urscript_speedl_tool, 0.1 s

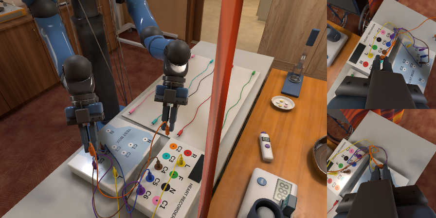R -215 493 400, 12 82 -56, -98 0 -21, 12. L 8 482 468, -13 81 -57, -97 1 24, 12. Base. Camera 677, -1 66 75, 100 1 0

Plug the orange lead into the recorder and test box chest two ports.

speedl(in_tool([-0.120, -0.135, -0.031, 0.00, 0.00, 0.00]), a=5) # right
rq_move(255) # right
speedl(in_tool([-0.088, -0.017, -0.007, -0.01, -0.04, -0.05]), a=5) # left
rq_move(255) # left
set_base([0.000, 0.000, 0.00])
